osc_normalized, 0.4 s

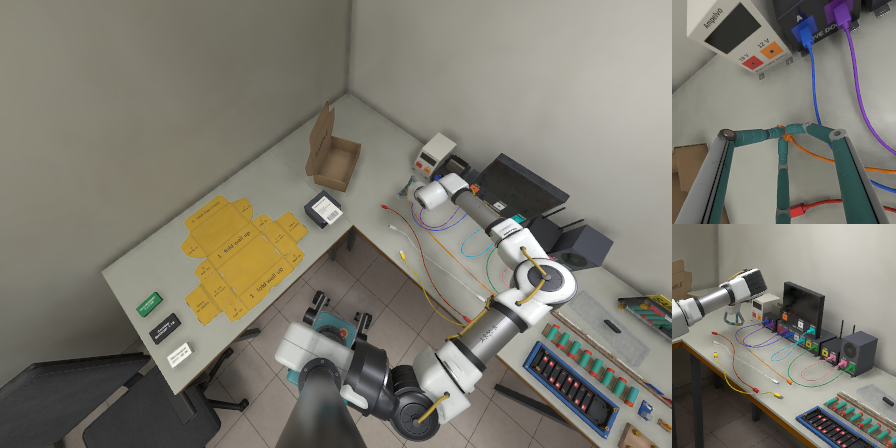R 775 -53 41, 54 21 -81, -75 -31 -58, 5, tips 0 -5 197, 9 4 199, -10 4 198. Base. Camera 165 17 929, 34 16 -93, 42 -91 -1

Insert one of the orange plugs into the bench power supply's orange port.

[0.129, -0.046, -0.003, -0.026, -0.104, -0.428, 1.00, 0.000, 0.000, 0.000, 0.000, 0.000, 0.000, 0.000, 0.000, 0.000, 0.000, 0.000, 0.000]
